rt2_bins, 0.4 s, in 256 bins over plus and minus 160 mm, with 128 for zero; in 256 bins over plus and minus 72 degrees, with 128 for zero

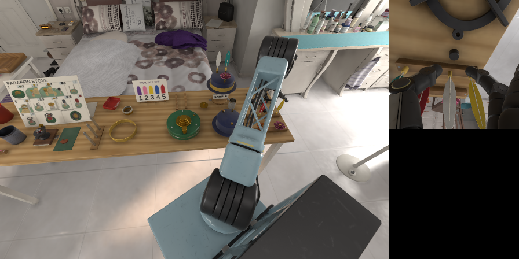R 408 -735 78, -25 6 -97, -38 -93 4, 46, tips 0 -36 175, 30 122 159, 0 33 178, -30 122 159. Base. Camera 2 160 870, 50 -35 -79, -57 -82 0

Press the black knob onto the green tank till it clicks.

0 126 127 100 128 128 128 178 128 128 128 128 128 128 128 128 128 128 128 128 128 128 128
